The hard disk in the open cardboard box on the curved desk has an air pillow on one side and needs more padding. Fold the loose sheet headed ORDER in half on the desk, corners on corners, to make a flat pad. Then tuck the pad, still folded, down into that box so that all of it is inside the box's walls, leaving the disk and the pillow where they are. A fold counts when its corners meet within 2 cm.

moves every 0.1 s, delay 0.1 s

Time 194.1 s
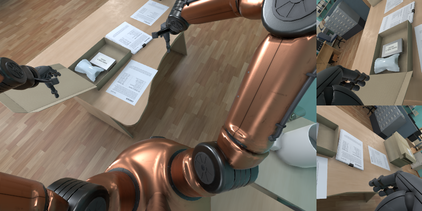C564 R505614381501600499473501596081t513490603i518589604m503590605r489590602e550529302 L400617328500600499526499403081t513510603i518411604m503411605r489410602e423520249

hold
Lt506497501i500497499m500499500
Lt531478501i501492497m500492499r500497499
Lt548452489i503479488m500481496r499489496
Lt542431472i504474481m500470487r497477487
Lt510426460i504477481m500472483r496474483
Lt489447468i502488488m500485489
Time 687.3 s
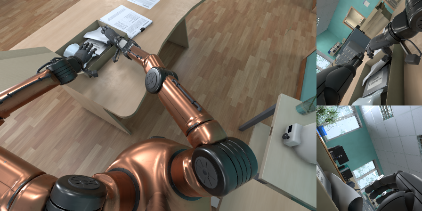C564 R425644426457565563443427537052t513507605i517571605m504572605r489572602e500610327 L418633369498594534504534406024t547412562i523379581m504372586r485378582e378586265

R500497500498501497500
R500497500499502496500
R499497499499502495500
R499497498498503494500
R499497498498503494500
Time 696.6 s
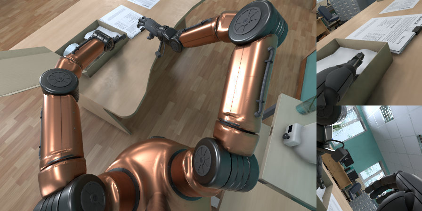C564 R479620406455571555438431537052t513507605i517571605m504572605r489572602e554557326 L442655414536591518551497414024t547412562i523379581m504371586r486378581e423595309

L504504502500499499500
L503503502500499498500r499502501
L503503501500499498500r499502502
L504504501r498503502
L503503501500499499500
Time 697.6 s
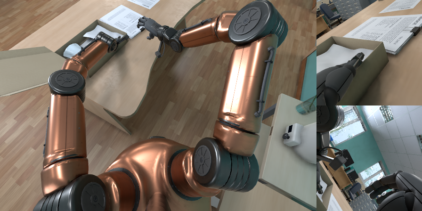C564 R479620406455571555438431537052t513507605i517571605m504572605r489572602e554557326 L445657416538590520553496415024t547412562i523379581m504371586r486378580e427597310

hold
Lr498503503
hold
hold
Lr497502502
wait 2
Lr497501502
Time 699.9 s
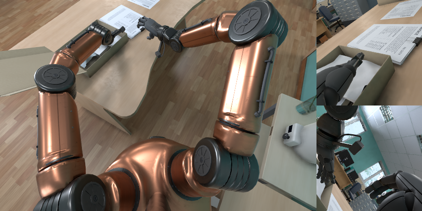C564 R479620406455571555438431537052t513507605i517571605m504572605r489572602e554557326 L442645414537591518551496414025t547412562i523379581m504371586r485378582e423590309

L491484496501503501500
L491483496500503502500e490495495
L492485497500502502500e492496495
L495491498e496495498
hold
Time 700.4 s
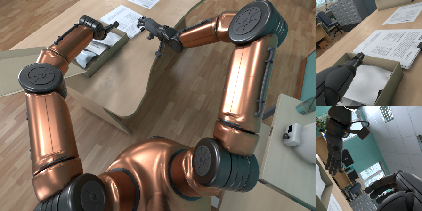C564 R479620406455571555438431537052t513507605i517571605m504572605r489572602e554557326 L437637413536592518547499412025t547412562i523379581m504371586r485378582e418586307

hold
L500500500
L498499499500501500500
L491498494501507503500
L482496489502514507500
L476494487502517509500
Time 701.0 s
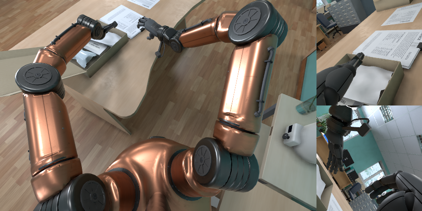C564 R479620406455571555438431537052t513507605i517571605m504572605r489572602e554557326 L436637412535592517546499411025t547412562i523379581m504371586r485378582e416585305

L475494486502517510500
L474494487503518510500
L473494488503518510500
L473494489502518510500
L474492491502518510500
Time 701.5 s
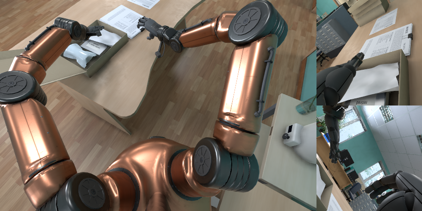C564 R479620406455571555438431537052t513507605i517571605m504572605r489572602e554557326 L421634405522597512511510401025t547412562i523379581m504371586r485378582e404585298

L474492492502518510500
L473492492502518510500
L473491493502517509500
L476492494502516509500
L486495497501510506500
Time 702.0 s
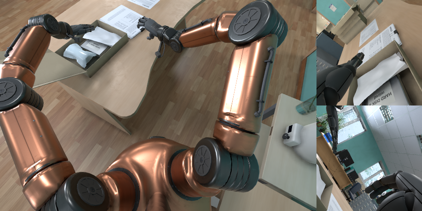C564 R479620406455571555438431537052t513507605i517571605m504572605r489572602e554557326 L406630400508599511476512404025t547412562i523379581m504372586r485378582e400588296

hold
hold
L500500499500500500500
hold
L501501501501499500500
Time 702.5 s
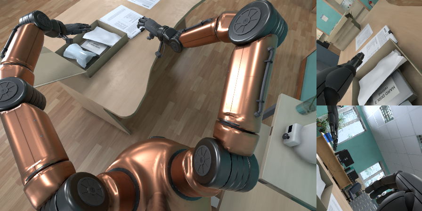C564 R479620406455571555438431537052t513507605i517571605m504572605r489572602e554557326 L403629399504599511467512406025t547412562i523379581m504371586r485378582e401588296

L506509506502493500500e497506498
L511518511504486500500
L515524515505483499500
L516525516506482499500
L517525517506482499500
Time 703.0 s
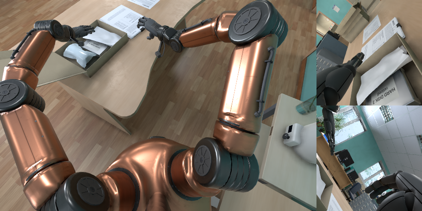C564 R479620406455571555438431537052t513507605i517571605m504572605r489572602e554557326 L406636404502599517484517403025t547412562i523379581m504371586r485378582e401590296

L515524517506484499500
L511521514504488499500
L506517511501492499500
L504515509500494500500
L504515509500495500500
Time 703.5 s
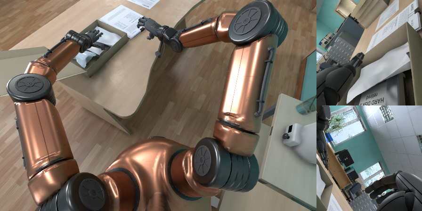C564 R479620406455571555438431537052t513507605i517571605m504572605r489572602e554557326 L413648412498597524509524403025t547412562i523379581m504371586r485378582e409591302

L503514508500495500500
L502512506500496500500
L501510504
L500508502
L500507501
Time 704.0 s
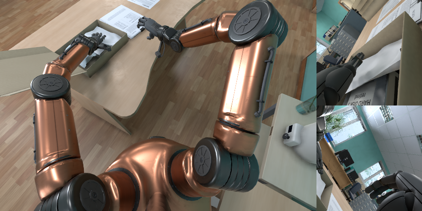C564 R479620406455571555438431537052t513507605i517571605m504572605r489572602e554557326 L414655416496597523516524404025t547412562i523379581m504371586r485378582e417597306

L500507500
L500507500
L500507501
L500506501
L500505501
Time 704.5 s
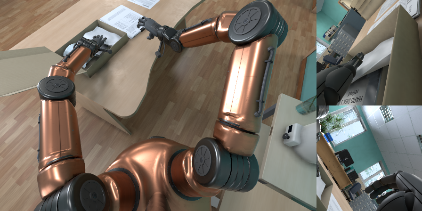C564 R479620406455571555438431537052t513507605i517571605m504572605r489572602e554557326 L414659416496597523516524404025t547412562i523379581m504371586r485378582e419601307

L500504502
L501503502
L500501503
L500501503
L501501503
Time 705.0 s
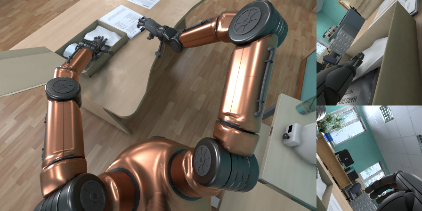C564 R479620406455571555438431537052t513507605i517571605m504572605r489572602e554557326 L414661418496597524516524404025t547412562i523379581m504371586r485378582e422604308

L501500503
hold
L500500500
hold
hold
hold
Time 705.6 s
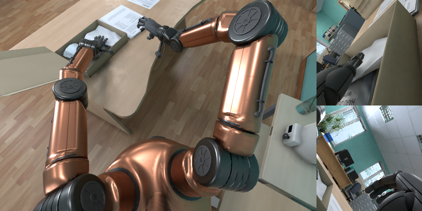C564 R479620406455571555438431537052t513507605i517571605m504572605r489572602e554557326 L414662419496597523516524404025t547412562i523379581m504371586r485378582e425606309

hold
L500499500
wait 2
L500497500
L500495500
L500494499
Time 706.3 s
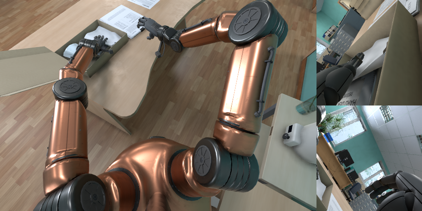C564 R479620406455571555438431537052t513507605i517571605m504572605r489572602e554557326 L414662419496597523516524404025t547412562i523379581m504371586r485378582e425605309

L500495499
L500495499
L500494499
L500492499
L499490497
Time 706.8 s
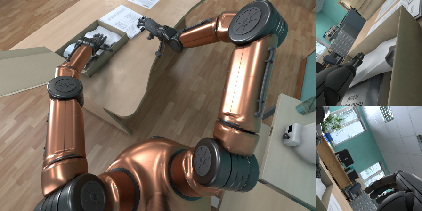C564 R479620406455571555438431537052t513507605i517571605m504572605r489572602e554557326 L414658419496597524516524404025t547412562i523379581m504371586r485378582e423603309

L499486494500502500500e481489492
L498483491500504500500e476487489
L498482490500504500500e478483489
L498482489500504500500
L498482489500505500500
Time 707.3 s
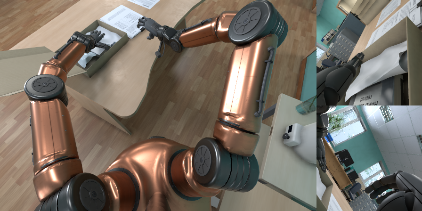C564 R479620406455571555438431537052t513507605i517571605m504572605r489572602e554557326 L414651415497597524512524404025t547412562i523379581m504371586r485378582e414596305

L495481488499507500500
L491478485497511500500
L487475482495515500500
L484474481495517501500
L483474481495518501500
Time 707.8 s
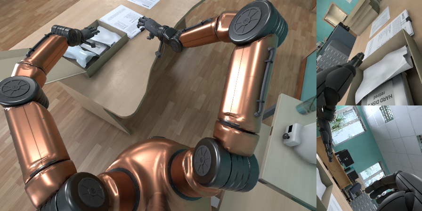C564 R479620406455571555438431537052t513507605i517571605m504572605r489572602e554557326 L409638407501598519491519402025t547412562i523379581m504371586r485378582e403589298

L484475483495518501500
L486478486495516501500
L492486492497509500500
L498495497499503500500
hold
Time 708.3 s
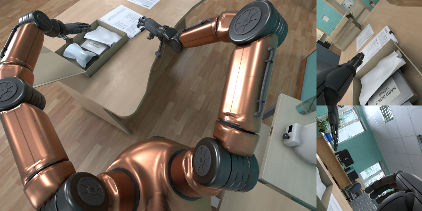C564 R479620406455571555438431537052t513507605i517571605m504572605r489572602e554557326 L403628400504599512467513406025t547412562i523379581m504371586r485378582e401588296

hold
hold
L498485495499500500500
L496470490
R500499499 L496462488
L496460487499500500500e495481492
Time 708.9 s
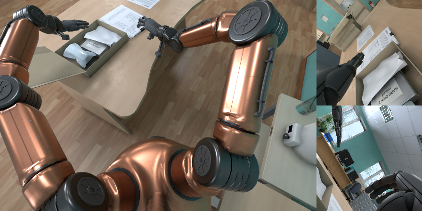C564 R479620406455571555438431537052t513507605i517571605m504572605r489572602e554557326 L402622398504599511467512406025t547412562i523379581m504371586r485378582e400584295

L496459487
L495459487499500501500
L495459487499500501500
L496459487499500500500
L496461488499500500500
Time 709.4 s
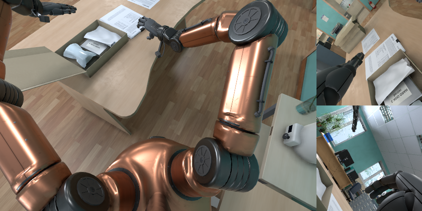C564 R479620406455571555438431537052t513507605i517571605m504572605r489572602e554557326 L399600391503600510467510406025t547412562i523379581m504371586r485378582e399572291

L496467490499500500500
L498480494
hold
hold
hold
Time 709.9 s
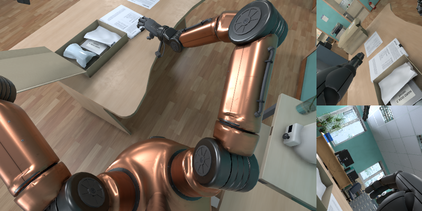C564 R479620406455571555438431537052t513507605i517571605m504572605r489572602e554557326 L398586387503600508467509406025t547412562i523379581m504371586r485378582e401565290

L510514505500495497500
L520529511500490494500e488512495
L525536514500487493500e489516498
L528537516500486492500e495513501
L529538517500486492500
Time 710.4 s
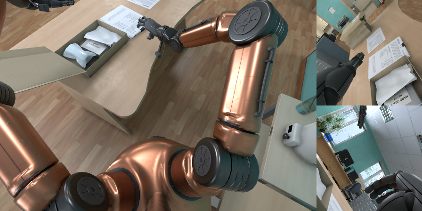C564 R479620406455571555438431537052t513507605i517571605m504572605r489572602e554557326 L405597391509599509480510403025t547412562i523379581m504371586r485378582e398570289

L529538517501486492500
L529537518501486492500
L528536518500487492500
L528536519500486492500
L527535519501486492500e517514518
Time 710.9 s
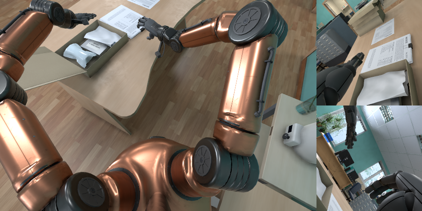C564 R479620406455571555438431537052t513507605i517571605m504572605r489572602e554557326 L421618401521597513507511401025t547412562i523379581m504371586r485378582e401575294

L525534520501487492500e519519518
L521532520501488492500
L518529519501490493500
L514527519500491495500
L513526519500491495500
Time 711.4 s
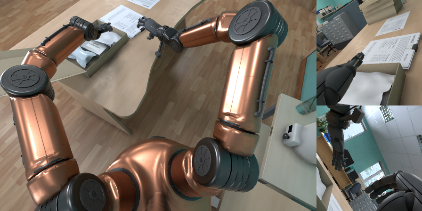C564 R479620406455571555438431537052t513507605i517571605m504572605r489572602e554557326 L434636412531593519531509406025t547412562i523379581m504371586r485378582e412584303

L512526518501492495500
L508523514501494496500
L505519508501496498500
L502515503
L500513501
